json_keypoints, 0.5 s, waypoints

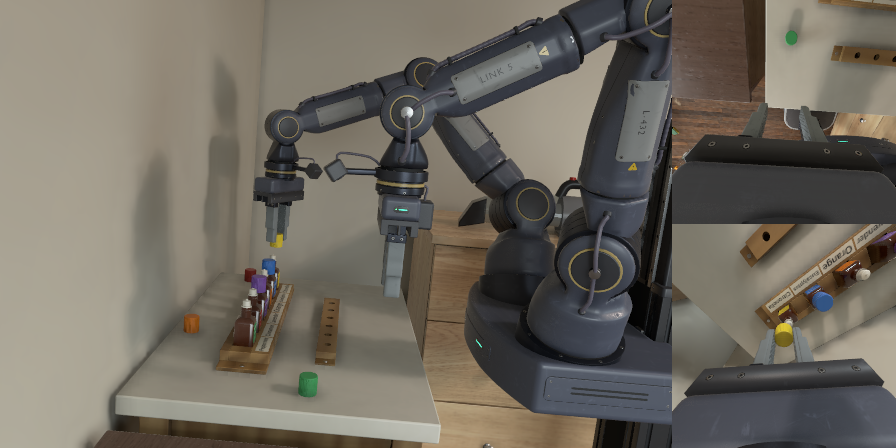R 566 -170 133, 0 0 -100, 51 86 0, 24. L 362 279 172, 0 0 -100, -1 -100 0, 46. Base. Camera 434 1077 383, 1 -99 -17, -100 -2 8
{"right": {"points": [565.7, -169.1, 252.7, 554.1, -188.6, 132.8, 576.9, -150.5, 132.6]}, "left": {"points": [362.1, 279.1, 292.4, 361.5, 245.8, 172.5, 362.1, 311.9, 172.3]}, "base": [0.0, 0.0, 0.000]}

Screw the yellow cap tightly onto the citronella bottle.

{"right": {"points": [569.2, -161.9, 242.1, 570.0, -179.7, 122.2, 568.5, -144.7, 122.1]}, "left": {"points": [362.1, 279.0, 292.4, 361.4, 245.8, 172.4, 362.0, 311.9, 172.3]}, "base": [0.1, -0.1, 0.000]}
